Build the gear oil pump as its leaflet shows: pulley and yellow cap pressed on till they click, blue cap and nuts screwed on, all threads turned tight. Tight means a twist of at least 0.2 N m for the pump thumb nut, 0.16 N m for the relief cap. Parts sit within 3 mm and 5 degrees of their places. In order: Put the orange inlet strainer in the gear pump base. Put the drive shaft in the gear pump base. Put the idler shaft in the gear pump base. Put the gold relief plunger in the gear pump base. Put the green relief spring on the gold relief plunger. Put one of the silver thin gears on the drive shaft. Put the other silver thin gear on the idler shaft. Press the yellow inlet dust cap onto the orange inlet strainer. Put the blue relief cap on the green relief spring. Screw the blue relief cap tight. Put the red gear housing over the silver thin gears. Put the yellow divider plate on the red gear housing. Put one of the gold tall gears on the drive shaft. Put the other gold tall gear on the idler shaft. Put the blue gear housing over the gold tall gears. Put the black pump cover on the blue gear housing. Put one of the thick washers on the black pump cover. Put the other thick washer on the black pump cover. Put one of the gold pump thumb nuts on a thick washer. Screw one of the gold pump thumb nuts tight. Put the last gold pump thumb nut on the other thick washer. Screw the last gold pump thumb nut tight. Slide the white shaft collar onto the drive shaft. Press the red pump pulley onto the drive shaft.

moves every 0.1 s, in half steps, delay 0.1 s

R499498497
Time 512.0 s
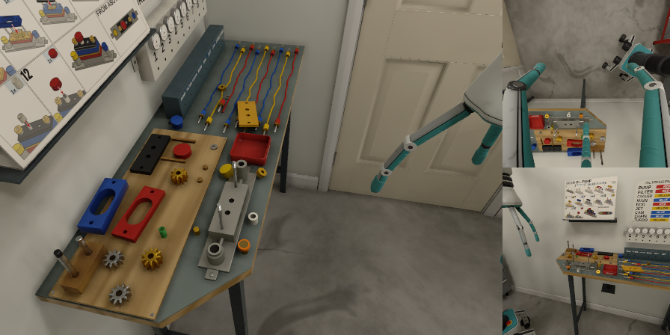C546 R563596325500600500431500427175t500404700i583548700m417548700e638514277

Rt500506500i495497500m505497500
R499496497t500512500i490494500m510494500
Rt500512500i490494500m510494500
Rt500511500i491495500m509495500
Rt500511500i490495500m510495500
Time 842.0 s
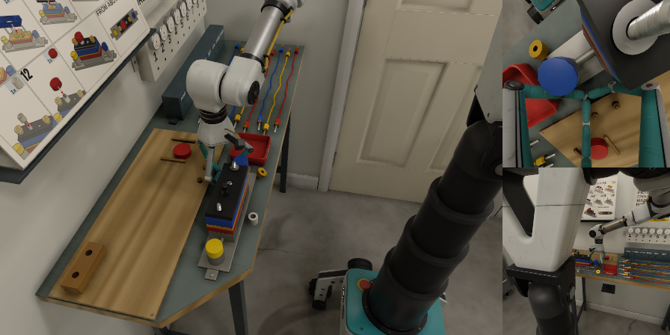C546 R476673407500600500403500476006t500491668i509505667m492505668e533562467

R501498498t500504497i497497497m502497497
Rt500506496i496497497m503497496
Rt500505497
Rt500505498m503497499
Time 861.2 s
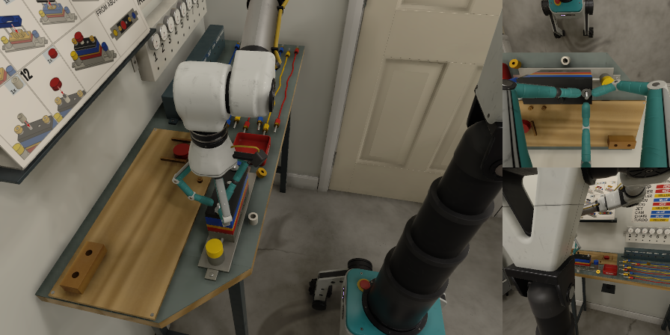C546 R480643360499600500432500427024t500482667i516509667m483509667e518546441

R518434521
R517464523
R515490522
R512504516
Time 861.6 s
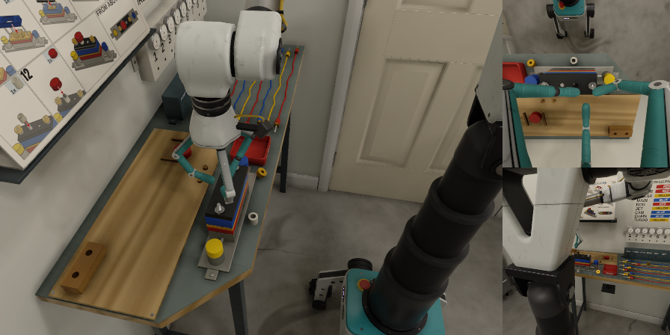C546 R482633363499600500432500427026t500481667i517509667m483509667e519541445

hold
hold
hold
Rt500499501i500500501m500501501
Rt500490510i507504510m493505510
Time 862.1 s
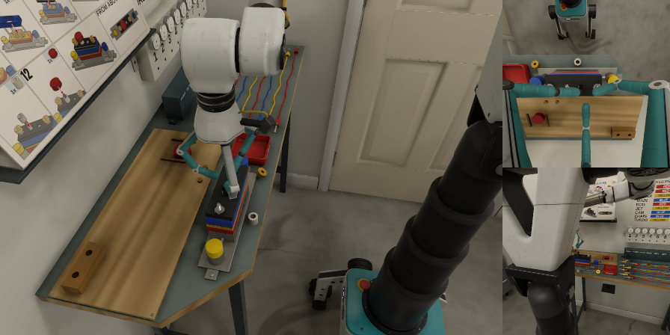C546 R484634366499600500432500427026t500481667i517509667m483509667e520542447

Rt500467526i527516526m473516526
Rt500441530i551529530m450529530
Rt500442520i556532520m444532520
Rm463521506
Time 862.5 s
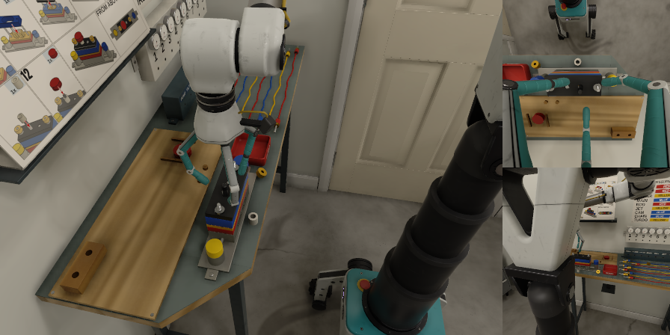C546 R484634366500600501432500427120t500432699i557533698m443533698e520542447

Rt500482499i516510499m483509499
hold
hold
R507496504501488503500t500503500i498499500m503499500
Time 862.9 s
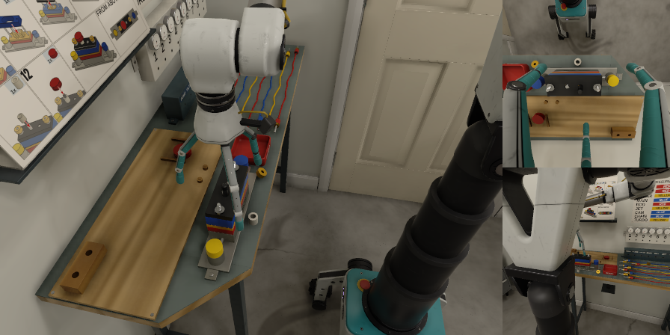C546 R484634366500600501432500427175t500404699i583548699m417548699e520542447

R511492513501476507500t500509500i493496500m508496500
R521488525503456511500t500512500i489494500m511494500
R529486534503442515500t500512500i490494500m510494500e520476552
R538486539507430517500t500512500i490494500m510494500
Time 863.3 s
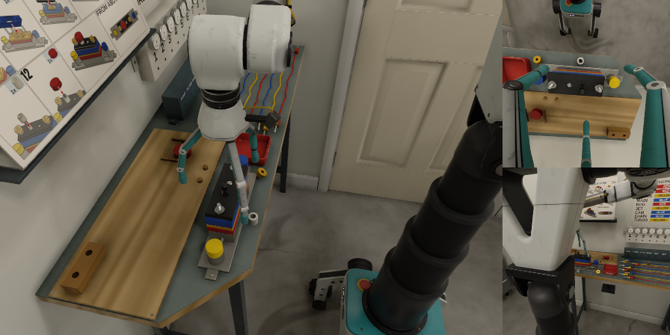C546 R485633368496600501441498419161t500413700i576544700m425544700e521541450

R542488544510424519500t500512500i490494500m510494500
R546494546514420521500t500512500i490494500m510494500
R547500548516420520500t500512500i490494500m510494500
R548506549518420521500t500512500i490494500m511494500
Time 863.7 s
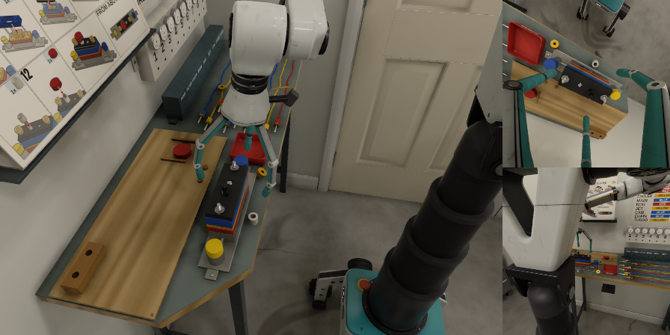C546 R491632376483598501487499401127t500431700i561536700m439535699e526536462

R547512548521420520500t500512500i490494500m511494500
R547520548523420520500t500512500i490494500m511494500e528486545
R544528549526420519500t500512500i490494500m510494500
R543538551531422519500t500512500i490494500m510494500
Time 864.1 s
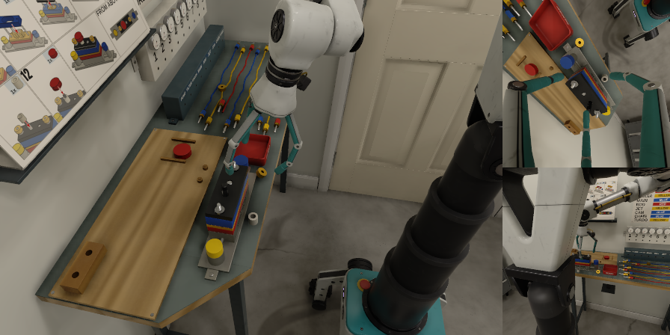C546 R498634385470595502533512407097t500447700i549528699m453528699e531534470

R540548552532424520500t500512500i490494500m510494500
R540558552535426519500t500512500i490494500m510494500e547582555
R538564551535426519500t500512500i490494500m510494500e568618567
R536568551536432517500t500512500i490494500m510494500e580630566
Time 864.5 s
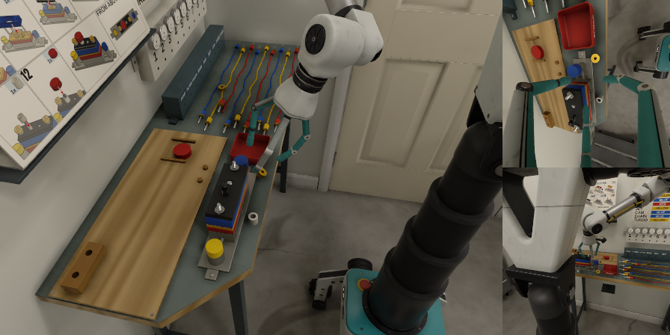C546 R504642395458591503568534435067t500462700i536521700m465520699e537544478

R532566549536436517500t500511500i489494500m510494500e581610556
R525558538531448515500t500505500i490494500m509495500e573588542
R517546527526462512500t500503500i495498500m504498500e558566532
R506520515514478508500e541538520
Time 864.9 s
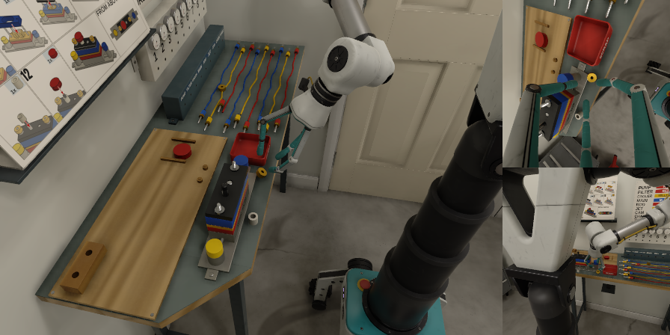C546 R508652402449586503581549467042t500474700i525514700m476514699e547558484

R497498505507490504500t500507498i494497498m506497498e530520516
R491502500t500501500i498499500m502499500e527524513
R490520497t500504499i494496499m506496499e532540508
R490536497t500497501i502501501m498501501e534548505
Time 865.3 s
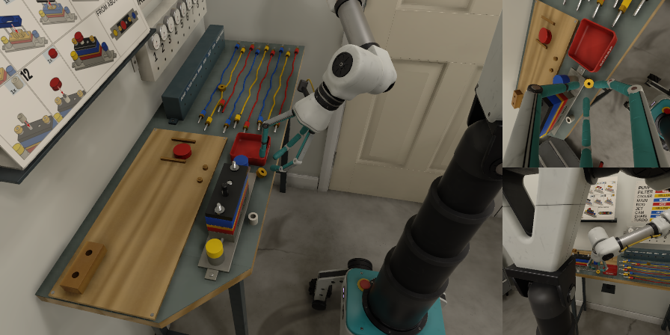C546 R507655405446584503582553478033t500478699i520512699m480512699e553566487

R489534499e526536503
R491522500
hold
hold
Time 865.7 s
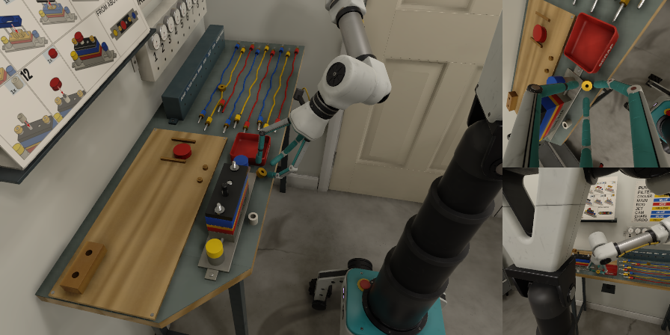C546 R505660405446584503582553478036t500476699i521512699m479512699e556571487

hold
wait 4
R497504496506502494500
R491512495508502489500
R486518497508502489500
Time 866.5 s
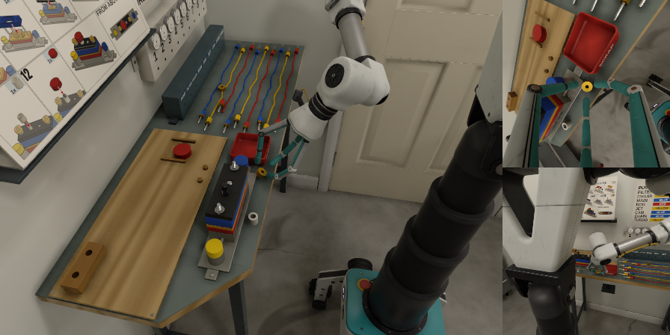C546 R505661405448585505583552479036t500476699i521512699m479512699e554571485

R485522499
R491520500
R496514500
hold
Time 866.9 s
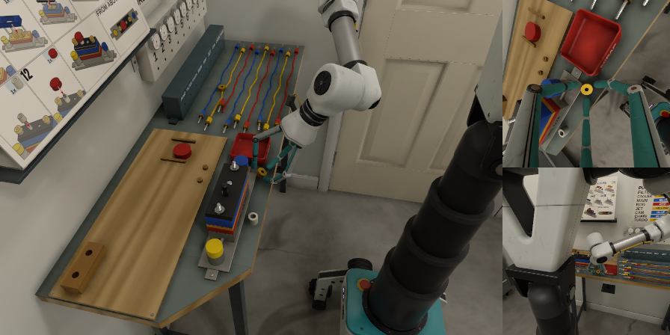C546 R503665405451587508585549480036t500476699i521512699m479512699e552571483

hold
hold
R501500498t500503500i498499500m502499500
Rt500505500i496498500m504498500
Rt500505500
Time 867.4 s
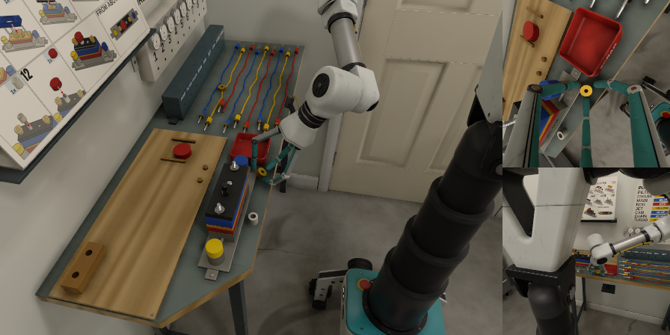C546 R503666405451587507585549480032t500478699i519511699m480511699e552571483

Rt500505500i496498500m504498500
Rt500505500i496498500m504498500
Rt500505500i496498500m504498500
Rt500499500i496498500m499500500
